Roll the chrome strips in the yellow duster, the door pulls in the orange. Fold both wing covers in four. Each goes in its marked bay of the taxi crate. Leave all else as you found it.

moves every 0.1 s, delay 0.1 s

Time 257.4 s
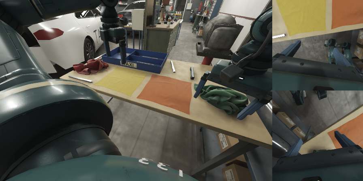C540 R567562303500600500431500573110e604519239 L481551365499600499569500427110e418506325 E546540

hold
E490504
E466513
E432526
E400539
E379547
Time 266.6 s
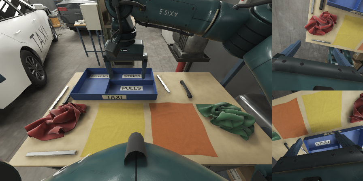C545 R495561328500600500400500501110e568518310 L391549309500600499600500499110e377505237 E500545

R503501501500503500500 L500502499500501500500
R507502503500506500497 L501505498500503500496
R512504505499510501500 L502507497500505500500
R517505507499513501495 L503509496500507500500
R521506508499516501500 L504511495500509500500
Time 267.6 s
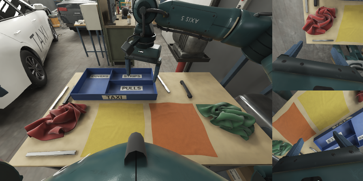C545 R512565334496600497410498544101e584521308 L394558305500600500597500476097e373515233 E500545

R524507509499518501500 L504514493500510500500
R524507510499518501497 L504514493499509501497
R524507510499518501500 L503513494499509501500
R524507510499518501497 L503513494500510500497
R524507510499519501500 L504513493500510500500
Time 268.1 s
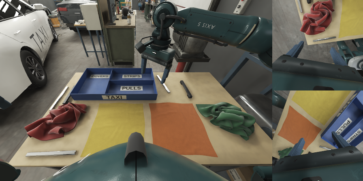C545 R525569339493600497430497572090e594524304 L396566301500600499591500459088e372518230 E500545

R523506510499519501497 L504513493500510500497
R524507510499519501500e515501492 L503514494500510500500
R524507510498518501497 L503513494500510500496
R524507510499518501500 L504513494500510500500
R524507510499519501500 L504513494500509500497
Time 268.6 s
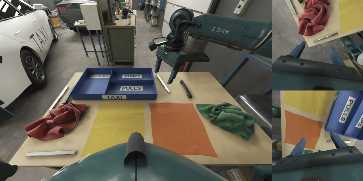C545 R536572344490600497456498590084e601526300 L397572298500600499583500444081e372517228 E500545

R523508510499519501500 L503513494500509500500
R522508510499518501495 L503513493500510500497
R522509510499518501500 L504513493500510500500
R522509510500518501497 L504514494500510500497
R521510511501519501500 L504514494500510500500
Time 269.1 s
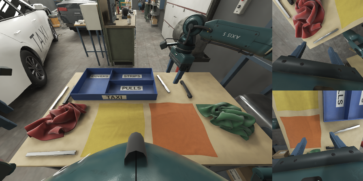C545 R550577350488599499493500600076e609529295 L400580294500600499570500428072e373516225 E500545

R518510510501517501500 L503512494500509500500
R511507506501510501500 L502507496
hold
L500501500500500500500
hold
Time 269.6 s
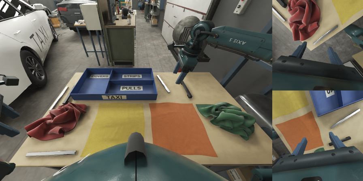C545 R556581353486599503513498599076e611531294 L401584292500600500562500422072e373516224 E500545

R501500501500501500497 L500501500500501500497
R508505505500508500500 L501505498500504500500
R515510509501515501495 L503510495500508500496
R518512510501519502500 L504513493500510500500
R519512510501519502500 L504514493500510500496
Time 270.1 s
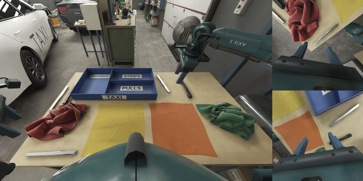C545 R560583356486599506528498596071e614532292 L402587291500600500556500417066e374516223 E500545

R519513511501519501500 L504514494500510500500
R518513511501519501495e505501495 L504513494500510500497
R519513511502519501500 L503513494500510500500
R519511511502518501500 L503513493500509501497
R519512511501518501500 L504514494500509501500
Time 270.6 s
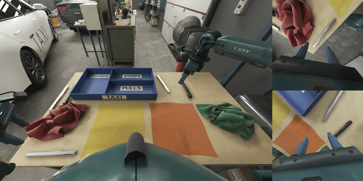C545 R569589361487598512557497582066e616534290 L403594288500600500541500409059e374515222 E500545

R519513511501518501495 L504514494500510500497
R519513511502518501500 L503513494500510500500
R519512510502519502497 L503513494500510500497
R519512511501519502500 L504514494500510500500
R519512511501518501500 L503513494500510500497
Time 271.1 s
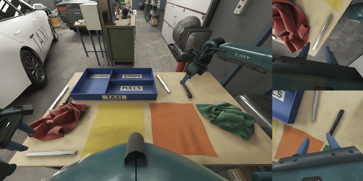C545 R580596367490598519581497558058e617537288 L405601284500600500524500403050e374515223 E500545

R519512511502518501500 L502513495500510500500
R519512510502519501495 L502513495500509500500
R519512510501519501500 L503515496500508500500
R517512510501518501500 L503517496500506500500
R515513509501518501500 L502521497
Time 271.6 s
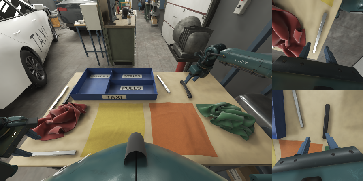C545 R591603373495597524597499523053e617540289 L407609281500600500505500400047e373517226 E500545

R513514509502517501500 L501524497500501500497
R511521510501510501500 L500523499500500500497
R509528510500503500497 L500519500
R504526509 L500515500
R501518506 L500510500
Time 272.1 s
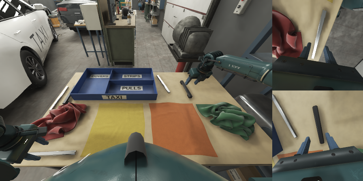C545 R597613377499597525600500504051e614544292 L407620280500600500503500400044e371522230 E500545

R500509502 L500505500
hold
L500500500
hold
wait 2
R501504503500501500500 L500503500
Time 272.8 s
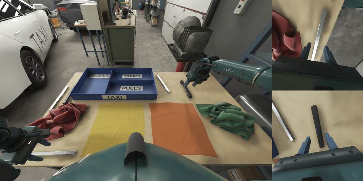C545 R597618379499597526600500504050e613547293 L408623280500600500504500400044e370524232 E500545

R501509506500501500496 L500507500
R501514509500501500500 L499511501499500501500
R503517510501501500500 L500513501499500501497
R502520509501501500500 L500513500
R502521507 L500513500
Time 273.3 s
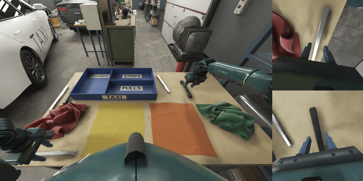C545 R598626383499597526600500502046e607552297 L408628280500600499503499400041e369528235 E500545

R501517505 L499511500
R500512503 L500508501
R500507502 L500504500
hold
R500500500 L500500500
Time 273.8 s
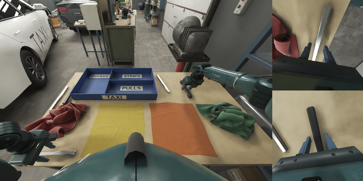C545 R598632385499596526600500502046e604555299 L407632280500600499504499400041e369530236 E500545

hold
hold
L500501500
L500502500
L500503500
hold
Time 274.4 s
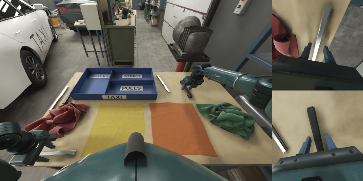C545 R598631385499596526600500502046e604555299 L407632280499600500503500400041e369531236 E500545

L500502500
L500502500
L500503500
L500503500
L500502500
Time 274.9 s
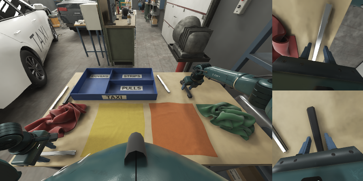C545 R598631385499596526600500502046e604555299 L407633280499600500503500400041e368532237 E500545

L500502500
L500502500
L500502500
L500500500
hold
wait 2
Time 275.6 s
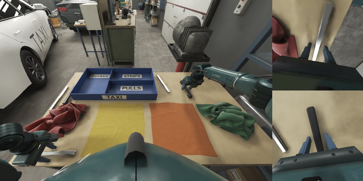C545 R598631385499596526600500502046e604555299 L407634280500600499503499400041e368532237 E500545

hold
hold
L500499500
hold
L500499500
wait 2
R500500500500500500460 L500500500500500500460
R500500500500500500460
R500500500500500500460
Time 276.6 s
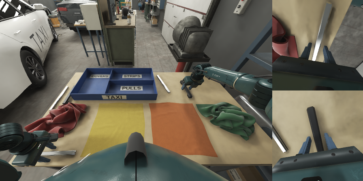C545 R598631385499596526600500502037e604555299 L407634280500600500503500400031e368532237 E500545

R500500500500500500463
hold
hold
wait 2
R500493499 L500496500
R500484498 L501491500
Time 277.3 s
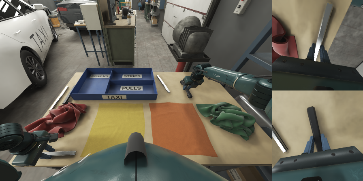C545 R598631385499596526600500502023e604555299 L407634280500600500503500400017e368532237 E500545

R500473498 L501485501
R500466496 L501482503
R498462492499499500500 L506481506501499499500
R495462486499497500500 L513482509
R492472483500491500500 L518487512500500500500
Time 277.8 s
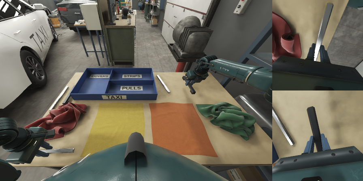C545 R597615382499597526600500503023e612545294 L409625282500600500504500400017e369528235 E500545

R489485481500486500500 L522493514500501500500
R487495478499483500500 L524498515500501500500
R486498475499482501500 L524500515500501500500
R485499473500482501500 L523500515500501500500
R485500473500483500500 L523500515500501500500
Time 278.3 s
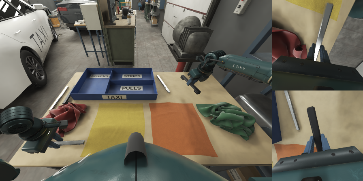C545 R592609371493597525596500527023e619543287 L420623289500600500503500400017e368540242 E500545

R485500473499482500500 L524500514500501500500
R485500473499482500500 L525500513
R485500473500482501500 L525500512500501500500
R485500473500482501500 L525500510
R485501473499483500500 L526500509500501500500
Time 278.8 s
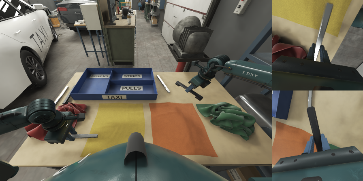C545 R584608357485597522582500557023e625543279 L433623296500600500501500400017e372558254 E500545

R485501473499483500500 L526501508
R486501474500483500500e507497489 L527501506500501500500
R487501474500482500500e506496490 L527500505
R488501474499482500500 L527500503
R488501474499483500500 L527501501
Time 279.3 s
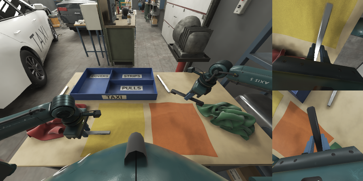C545 R575609341479597515556499583023e629542272 L448622300500600500499500400017e382574268 E500545

R488502474500483501500 L528501499
R488503472500483501500 L528500498
R487506465499485500500 L527501497
R485508458499486500500 L527501496e521511518
R485510454500486500500 L527501495e520506519
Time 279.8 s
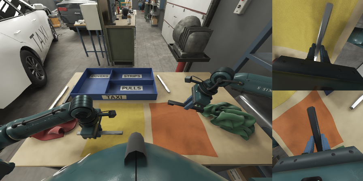C545 R568611325475597507529500596023e632543265 L463623298500600500499500400017e394582278 E500545

R487512453500486500500 L527501495e520503520
R489515454499485500500 L527504495500500499500e519501520
R490518457499485501500 L525507496e518500518
R492523468500490501500 L517512497e513503509
R495527481500496500500 L509515499e507505501
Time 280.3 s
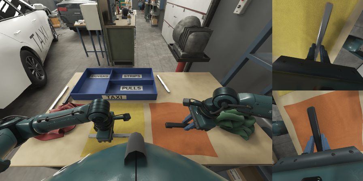C545 R562619301474597501503500600023e634546258 L477626296500600500499500400017e404584287 E500545

R498525491 L503515499500500500500
R500519498 L501511500
R500510500
L500501500
hold
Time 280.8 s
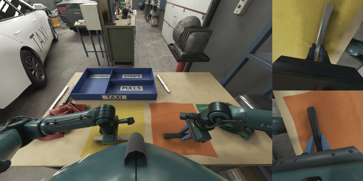C545 R561629298474597500501500600023e634548260 L478631295500600500499500400017e404585286 E500545

hold
R501501501 L500502500
R501503501 L500503500
R500504500500499500500 L500504499
R500503500 L500504499500501500500
L499503500
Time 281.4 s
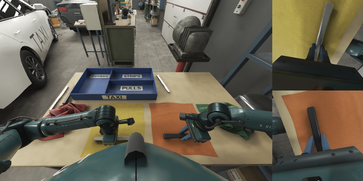C545 R561630298474597500501500600023e633549260 L478633295500600500499500400017e404586286 E500545

hold
R500500500 L500500500
hold
R500500500500500500510 L500500500500500500510
R500500500500500500509 L500500500500500500509
hold
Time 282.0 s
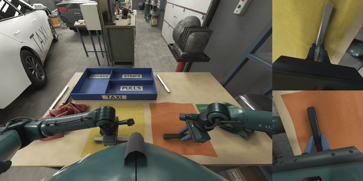C545 R561631298474597500501500600024e633549260 L478633295500600500498500400019e404586285 E500545

hold
hold
hold
R500494500 L500493500
R501488500 L500484500500500500503
R503480500 L500473501e501489511
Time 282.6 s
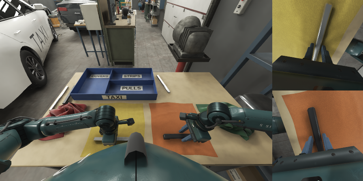C545 R561629298474597500501500600032e634548260 L478631295500600500498500400026e404586286 E500545

R504474502500501500503 L498466503500499500505e498476518
R504470507500502500500 L490464508500495500500e488464517
R505470513500503500504 L479467514500491499500e479465505
R504476520501507501500 L470473519500487498500
R503485525501512502500 L464479523501484498503
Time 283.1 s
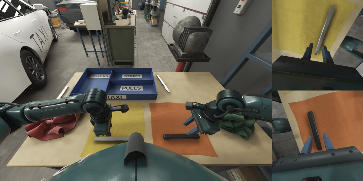C545 R563614303474596503507499600036e635544256 L470613301501600501511500401031e396570290 E500545

R503491529501514502500 L461482526501483498500
R503494532501514502503 L461483526501483498500
R502495534501514502500 L461484526501483498500
R503495534501514502500e494495517 L460484526501483498503
R503494534501514502500e494496515 L460484525501484498500
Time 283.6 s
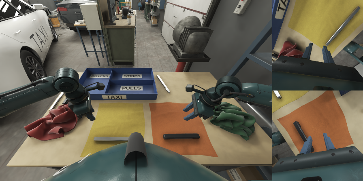C545 R565610318472595510530499595039e634544260 L452605314504600503539501408037e384562280 E500545

R503494534501514501500e494497516 L460484525501484498500
R503495533501514501500e493499516 L460486525501483498500
R503494535501514502503 L459488526501482498500
R503495533501513502500 L458492525502483498500
R502496533501513502505 L458495524502483498503
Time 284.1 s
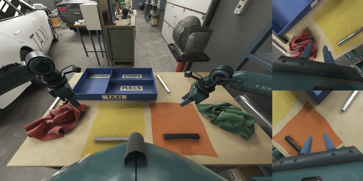C545 R567607337472594518553499584042e630542269 L430597328507600506566500425037e377555271 E500545

R501498532502514502500 L459498522502483499500
R501499532502514501500 L459500522502482499500
R500500531501514501500 L459503521502482499500
R499501531501514502500 L458505521503482500500
R498503533502513502500 L458506521503482500500
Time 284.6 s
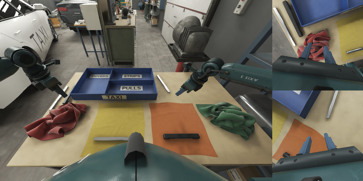C545 R567606354475593527573500568044e625543278 L408597341507599512586500450040e374553266 E500545

R498505537503512501500 L458506521503483499500
R496508538503512501500 L458508521502483499500
R494511538503512501500e478504523 L458508520502482500500e503501508
R493513537503512501500e476504523 L459508520503482500500e503499509
R492514536503512501500 L461510520503483499500
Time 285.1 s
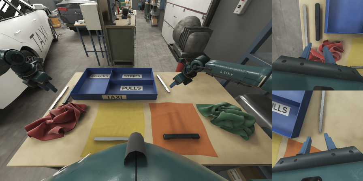C545 R565611376480591537588500548044e614546292 L383602354502598518599501484040e376553269 E500545

R491516536503512501500 L466518519502486499500
R491517535503511501500 L474525517502489500500
R492515531503510501500 L485532513
R493513527503509501500 L494534510
R495509521502507501500 L500529507
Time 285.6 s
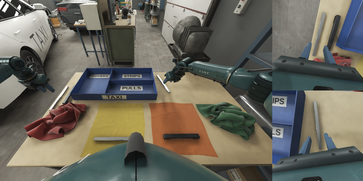C545 R561619392486589543595500531044e601551301 L371613361500598521600500500040e379557275 E500545

R497507514502505500500 L500520505
R498503507 L500510502
R499501502
hold
hold
R500503503 L500503501
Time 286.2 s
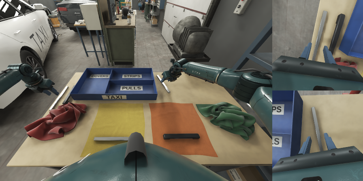C545 R560621397488588546597500525044e594553305 L371621363500598521600500500040e382561278 E500545

R499507505 L501508503
R498511508 L501513505
R498514510 L501516506
R497515510 L502517506
R497514510 L502517505499501500500
